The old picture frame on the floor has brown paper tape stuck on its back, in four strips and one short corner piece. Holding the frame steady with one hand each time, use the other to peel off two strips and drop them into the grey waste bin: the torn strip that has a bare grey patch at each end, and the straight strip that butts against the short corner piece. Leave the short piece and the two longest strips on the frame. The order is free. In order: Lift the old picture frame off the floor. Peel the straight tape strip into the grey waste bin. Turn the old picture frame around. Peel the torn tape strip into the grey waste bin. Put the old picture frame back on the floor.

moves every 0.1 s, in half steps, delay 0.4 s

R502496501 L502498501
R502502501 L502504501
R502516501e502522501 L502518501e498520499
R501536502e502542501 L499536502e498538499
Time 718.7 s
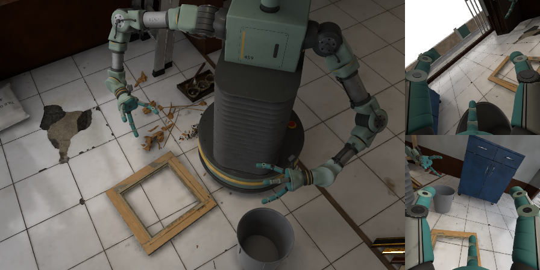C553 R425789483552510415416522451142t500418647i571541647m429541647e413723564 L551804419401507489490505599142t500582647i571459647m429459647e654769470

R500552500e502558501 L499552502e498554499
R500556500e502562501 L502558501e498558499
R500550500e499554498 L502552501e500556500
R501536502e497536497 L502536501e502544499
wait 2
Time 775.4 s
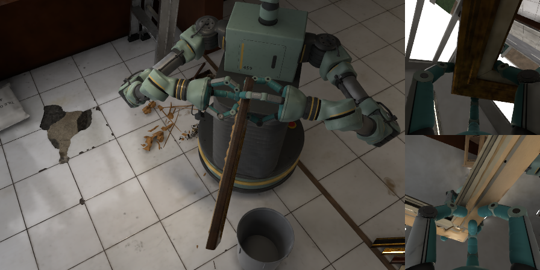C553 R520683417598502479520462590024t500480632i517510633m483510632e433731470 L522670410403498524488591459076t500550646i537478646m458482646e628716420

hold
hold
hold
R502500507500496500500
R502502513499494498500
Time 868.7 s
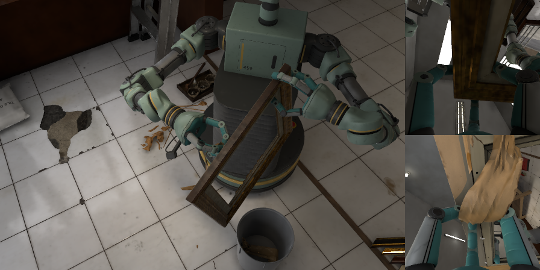C553 R508684377577498437555552565000t500493633i507502633m494504634e436724467 L545670421422499562464582456075t500546646i533476646m454480646e629717420

hold
hold
R499498504
hold
hold
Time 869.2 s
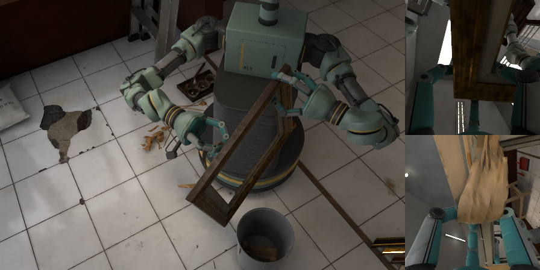C553 R508685378577498437555552565000t500493632i507501633m494504634e436724467 L545670421422499562464582456075t500546646i533476646m454480646e629717420

hold
hold
hold
Ri473487471
hold
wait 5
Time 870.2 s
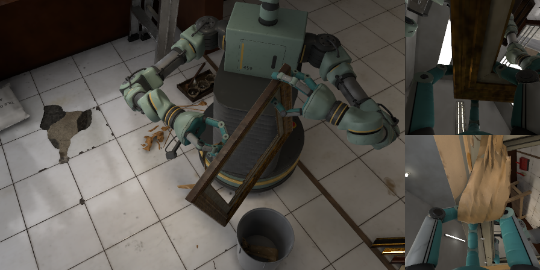C553 R508685378577498437555552565000t500493632i507501633m494504634e435724467 L545670421422499562464582456075t500546646i533476646m454480646e628717420

hold
hold
hold
hold
hold
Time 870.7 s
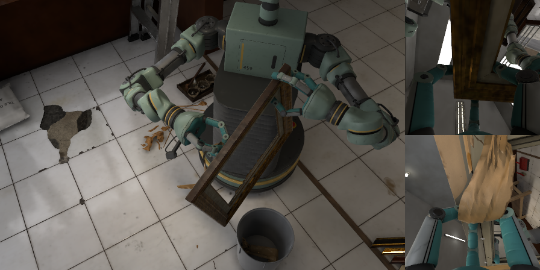C553 R508685378577498437555552565000t500493632i507501633m494505634e435724467 L545670421422499562464582456075t500546646i533476646m454480646e628717420

hold
hold
hold
L501496504495500503500
hold
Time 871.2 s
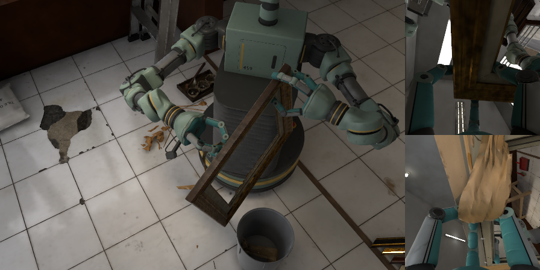C553 R508685378577498437555552565000t500493632i507501633m495505634e435724467 L545670421422499562464582456075t500546646i533476646m454480646e629717420

hold
hold
hold
hold
hold
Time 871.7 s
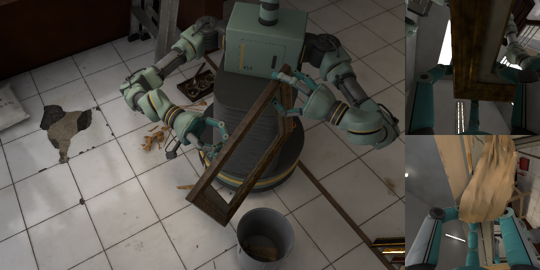C553 R508685378577498437555552565000t500493632i507501633m495505634e435724467 L545670421422499562464582456075t500546646i533476646m454480646e629717420

hold
hold
hold
hold
hold
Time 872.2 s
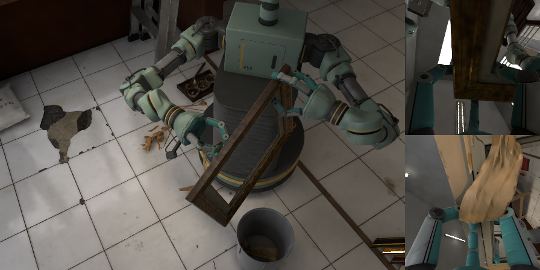C553 R508685378577498437555552565000t500493632i507501633m495505634e435724467 L545670421422499562464582456075t500546646i533476646m454480646e629717420

hold
hold
hold
hold
hold
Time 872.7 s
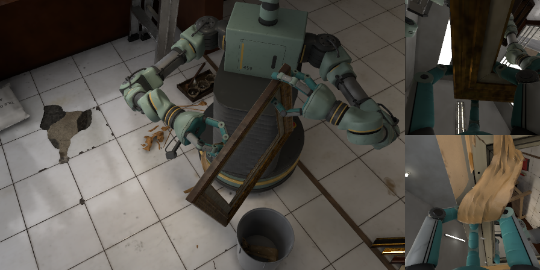C553 R508684378577498437555552565000t500494632i507500633m496506634e435724467 L545670421422499562464582456075t500546646i533475646m454480646e629717420

hold
hold
hold
hold
hold
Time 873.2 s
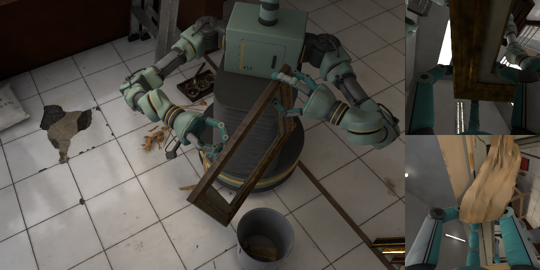C553 R508685378577498437555552565000t500494632i507499632m497506634e435724467 L545670421422499562464582456075t500546646i533475646m454480646e629717420

hold
hold
hold
hold
hold
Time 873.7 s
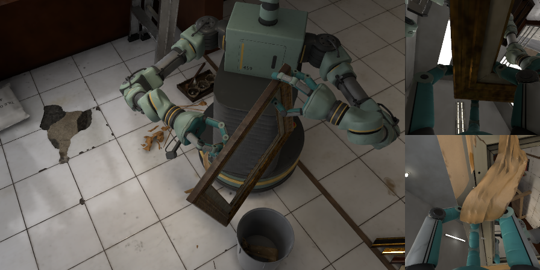C553 R508685378577498437555552565000t500494632i507499632m497506634e435724467 L545670421422499562464582456075t500546646i533475646m454480646e629717420

hold
hold
hold
hold
hold
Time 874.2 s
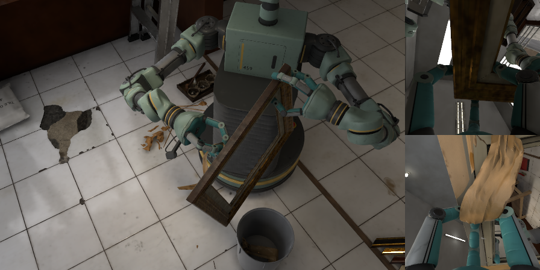C553 R508685378577498437555552565000t500494632i508499632m498506634e435724467 L545670421422499562464582456075t500546646i533475646m454480646e629717420

hold
hold
hold
hold
L499494504494500505500
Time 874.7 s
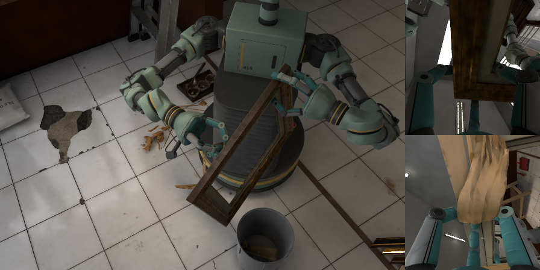C553 R508685378577498437555552565000t500494632i508499632m498507634e435724467 L545670421422499562464582456075t500546646i533475646m454480646e629717420

hold
hold
R494500500
R484506497
R475512492 L501496502
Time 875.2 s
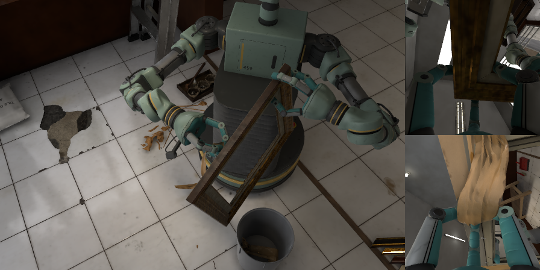C553 R508685378577498437555552565000t500494632i508499632m499507633e435724467 L545670421422499562464582456075t500546646i532475646m453481646e629717420

R467518486
R462522482
R457524483
R453522490
R448522499
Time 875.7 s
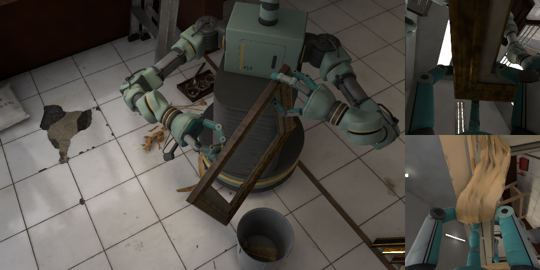C553 R505686376577497437555552565000t500494632i508498632m499507633e435726468 L545670420422499562464582456076t500546646i532475646m453481646e628717420

R448518512
R449518518
R447516522
R449518522
R451518525m522481470
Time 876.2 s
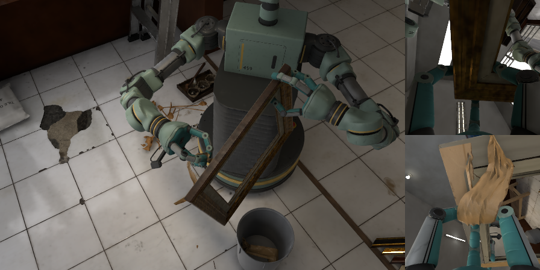C553 R495691374577498437555552565000t500494632i508498632m499507633e434729469 L545670421422499562463582455075t500546646i532475645m453481646e628717420

R453514525
R466512523 L501496504498500501500
R479504515
hold
Rm522480470
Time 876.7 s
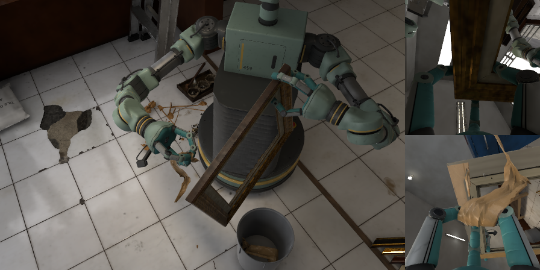C553 R485695378577498437555552565000t500494632i508498632m500507633e429732475 L545670421422499562463582455075t500546646i532475645m453481646e629717420

hold
hold
hold
hold
hold
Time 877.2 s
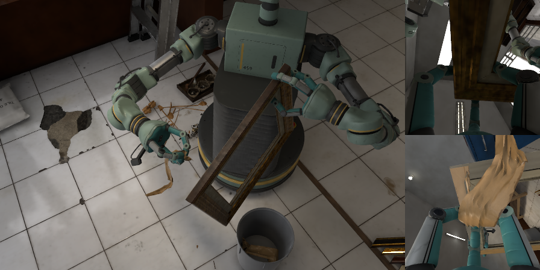C553 R482696380577498437555552565000t500494632i508498632m500507633e428733477 L545670421422499562464582456075t500546646i532475645m453481646e629717420

hold
hold
hold
hold
hold
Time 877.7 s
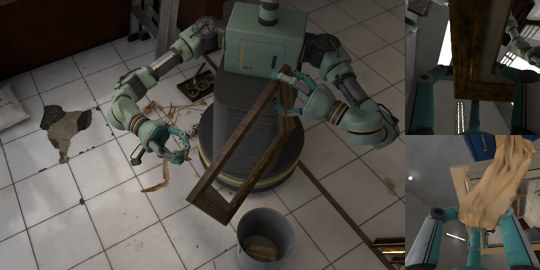C553 R482696380577498437555552565000t500494632i509497632m500507633e428733477 L545670421422499562464582456075t500546646i532475645m453481646e629717420

hold
hold
hold
hold
hold
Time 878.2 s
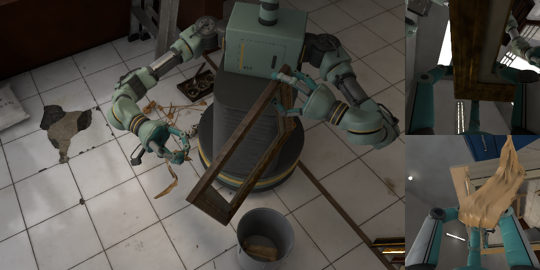C553 R482696380577498437555552565000t500494632i509497632m500507633e428733477 L545670421422499562464582456075t500546646i532475645m453481646e629717420

hold
hold
hold
hold
hold
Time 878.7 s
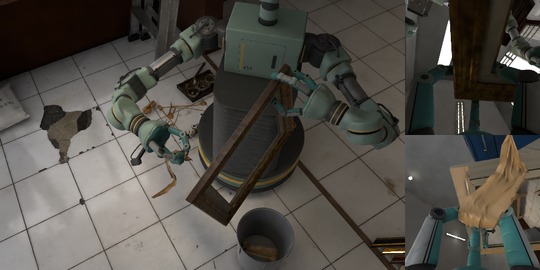C553 R482696380577498437555552565000t500494632i509497632m500507633e428733477 L545670421422499562464582456075t500546646i532475645m453481646e629717420

hold
hold
hold
hold
hold
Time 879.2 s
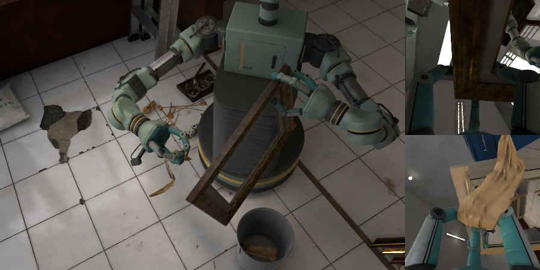C553 R482696380577498437555552565000t500494632i509497632m501507633e428733477 L545670421422499562464582456075t500546646i532475645m453481646e629717420

R502518507501500502500 L505486504
R502544509503500505500 L508476507494498505500
R503582511507502511500 L514460508
R504608516509502513500 L519448512494496506500
R505628518511502514500 L523440513494496506500
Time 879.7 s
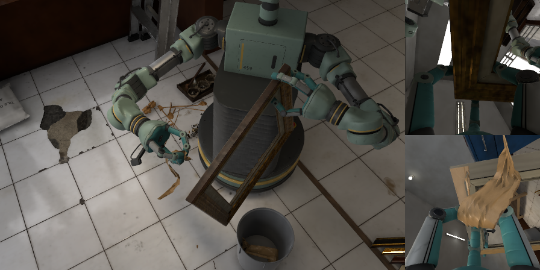C553 R482697380577498437555552565000t500494632i509497632m501507633e428733477 L545670421422499562464582456075t500546646i532475645m453481646e629717420

R505636518512502514500 L525438514493496508500
R505638518512502514500 L524438511494496506500
R505636518512502514500 L524438511493496508500
R503638518512502516500 L526438512494494506500
R505636518512502516500 L526438512493494508500
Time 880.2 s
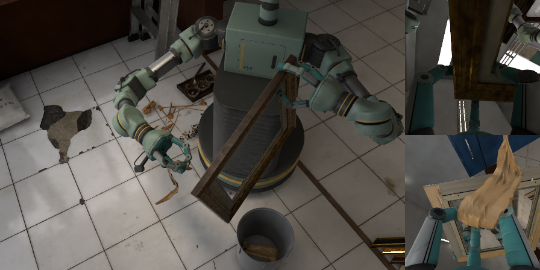C553 R483718382576507436552552568000t500494632i509497632m501507633e425742483 L549661422420498560463581454075t500546646i532475645m453481646e630712421

R507636517512502516500 L525438514e501470504
R509636517512502516500 L523438513493496508500e497470503
R518636516514502517500 L523438513492496506500e496466505
R531634516514502517500 L524440511492496506500e496464505
R550626515516502517500 L522446511492496506500
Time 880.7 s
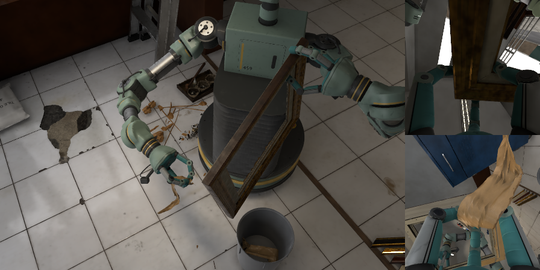C553 R483746385574521436547552571000t500494632i509497632m501507633e425750490 L553649424418497558462578451075t500546646i532475645m453481646e632706422

R569616513515504519500 L518456510
R586606512517504520500e531524474
R598598509516504522500 L505484506
R605592507516502522500
R607588505516502522500
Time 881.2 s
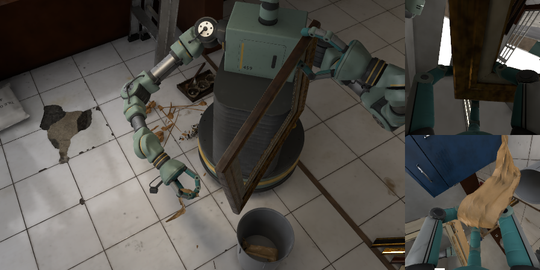C553 R490773388570535438543550576000t500494632i509497632m501507633e427757492 L558639425417496556462576448075t500546646i532475645m453481646e632699423

R609586506517504520500
R611586506517504520500 L501496504
R613582507515504519500
R615578506515504521500
R619572507515504519500
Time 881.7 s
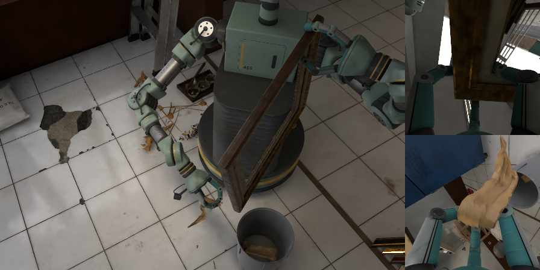C553 R510793389562552441537546580000t500494632i509497632m501507633e436761483 L558637425417496556462576448075t500546646i532475645m453481646e632698423

R624566506515504519500
R628562505513504519500
R630558506513502519500
R630558506514502517500
R625562507514502517500
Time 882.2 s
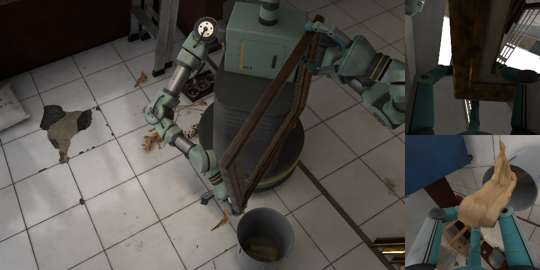C553 R533810390553565446534542584000t500494632i509497632m501507632e454769473 L558637426417496556462576448075t500546646i532475645m453481646e632698423

R615574506512504516500
R601590505510504516500
R580606503509502513500
R560616503507502511500e615512501
R538608505506500508500e594504501
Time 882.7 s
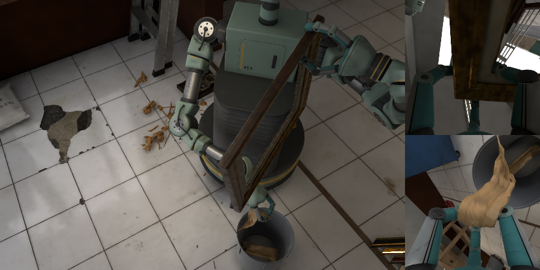C553 R558824391544576452530537588000t500494632i509497632m501507632e479773465 L559637425417496556462576448075t500546646i532475645m453481646e632698423

R522586504505502506500e574496497
R508552500
hold
hold
R499498502
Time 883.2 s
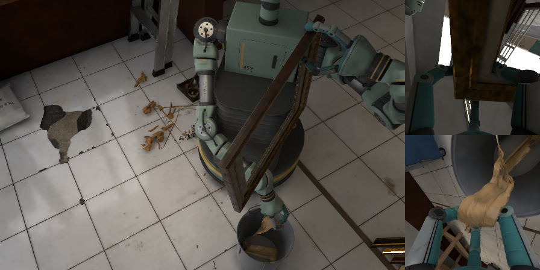C553 R570845392538582456529534589000t500494632i509497632m501507632e500775465 L558637425417496556462576448075t500546646i532475645m453481646e632698423

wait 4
L496496505
R498494499 L494494505
hold
hold
R499496502
hold
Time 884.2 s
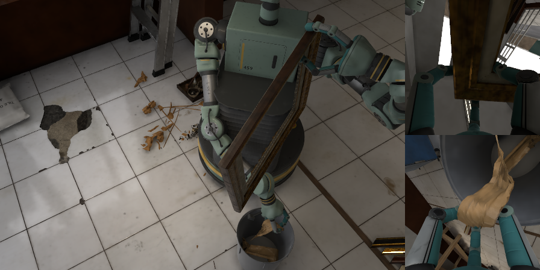C553 R571849391537582457529534589000t500494632i509497632m501507632e503775465 L558637426417496556462576448075t500546646i532475645m453481646e631698423

hold
Rt500513490i475491479m516483479
Rt500499506i490498500m504490500
Rt500467519i524516519m468510519
Rt500435517i552537517m441527518
Rt500433507i554536510m437532510
Rt500460499i542530498m454525498
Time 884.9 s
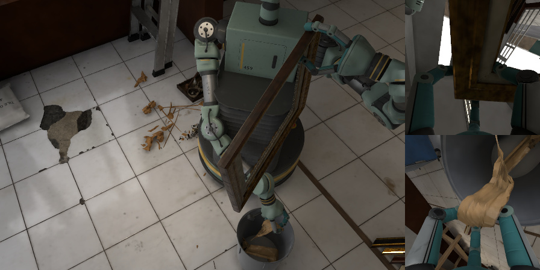C553 R571849391537582457529534589000t500494632i509496632m501507633e503775464 L558637426417496556462576448075t500546646i532475645m453481646e631697423

Rt500480495i522517494m475514494
Rm488507496
hold
hold
hold
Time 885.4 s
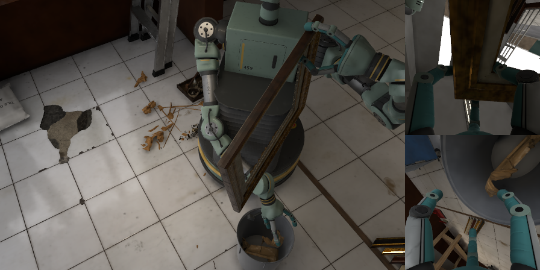C553 R571849391537582457529534589131t500425649i564534650m437536650e503775464 L558637426417496556462576448075t500546646i532475645m453481646e631697423

hold
hold
hold
hold
hold
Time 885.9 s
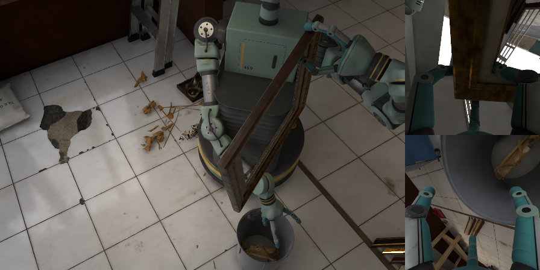C553 R571849391537582457529534589142t500418647i571541647m429541647e503775464 L558637426417496556462576448075t500546646i532475645m453481646e631697423

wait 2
R490476505503502497500t500505500i496498500m504497500
R479452508506504494500t500512500i490494500m510494500
R459418511512508489500t500512500 L498496506
R443394516515512484500t500510500i491495499m508495499
R421386518521516479500t500506500i492495499m508495499
R405388517527518475500t500505500i497498500m507496500
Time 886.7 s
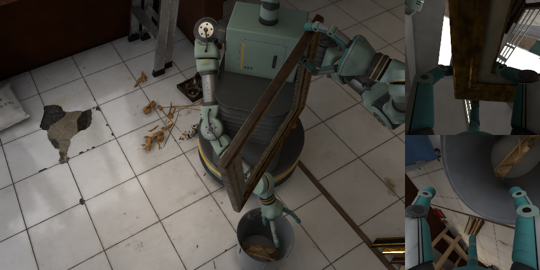C553 R569847391538582457530533590137t500423647i566538647m434538648e500774464 L558637425417496556462576448075t500546646i532475645m453481646e631697423

R391400515531520472500t500505500i496498500m504498500 L499496504
R383410515532522470500t500498500i494497500m505497500
R379418513532522470500t500510501i478487499m520488499
R376424515533522468500t500502500i499499500m501500500
R375426512533522468500t500507499i496497500m504498500
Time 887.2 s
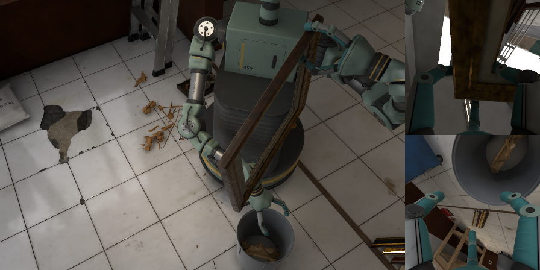C553 R555827394545582465543515589112t500436647i556532647m446531647e477769463 L558637426417496556462576448075t500546646i532475645m453481646e631697423

R375428512535524469500t500498499i510506500m490506500
R378428511533524468500
R384428509533524468500
R391428507533524468500
R401428503533522468500
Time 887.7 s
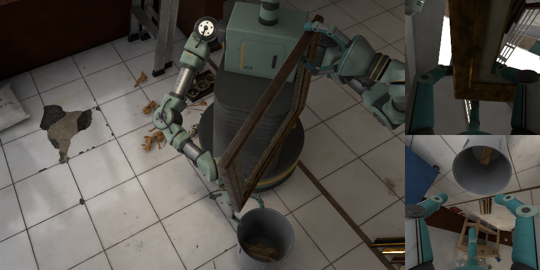C553 R530812397557578475557485581096t500442647i547527647m453527647e455764469 L558637426417496556462576448075t500546646i532475645m453481646e631698423

R413428499533522468500
R422428495533522468500
R429428493532524470500
R431428492534524471500
R434428490534524471500
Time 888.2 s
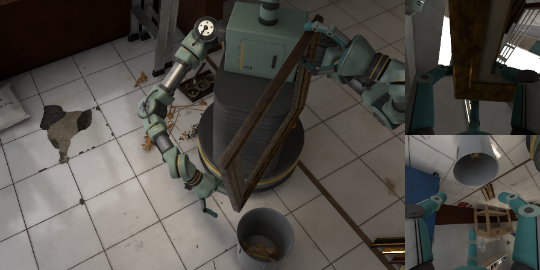C553 R509798398570569481562455564106t500439647i553530647m447531647e442758475 L558637426417496556462576448075t500546646i532475645m453481646e631698423

R436428491533524468500
R436428489533524468500
R438428492533524468500
R438428490533524468500 L499502504
R438426490532524470500 L497512503
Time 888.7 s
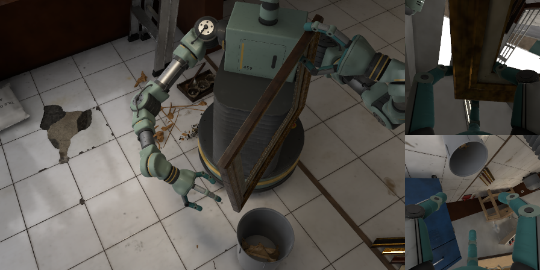C553 R496784396580558483559430540106t500439647i553531647m447531647e437753476 L558637426417496556462576448075t500546646i532475645m453481646e631698423

R440428490532524470500 L496524505494500505500
R447428488532522470500 L494536505
R457428485533522468500 L492548506
R468428482535522469500 L490558505
R480428477535522469500 L488564505
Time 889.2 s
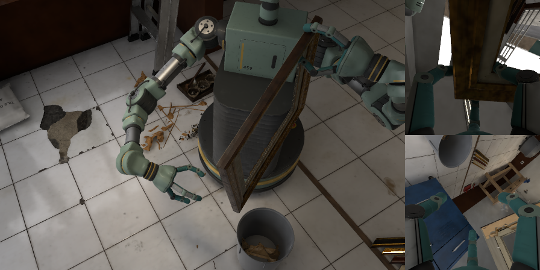C553 R484769394588543481546412513106t500439647i553531647m447531647e435748476 L557639426417496556462576448075t500546646i532475645m453481646e632699423

R491428474534522471500 L488568505
R500428473534522471500 L488568505
R505428470534522471500 L488568505
R507428471535522469500 L488568507
R507428469535522469500 L488568507
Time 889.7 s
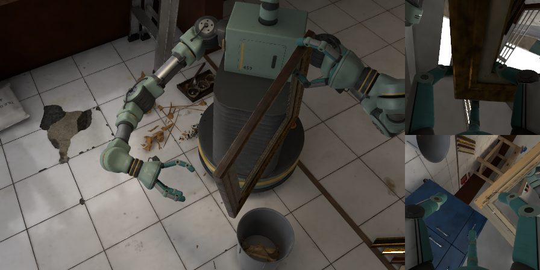C553 R477755389592529475526405486106t500439647i553531647m447531647e435743473 L555651426417496556461576448075t500546646i532475645m453481646e635709422

R509428469535522469500 L488568505
R510428467535522469500 L488568505
R510428467534522471500 L488568505
R510428467534522471500 L488568505
R509426469535520469500 L488568505493500504500
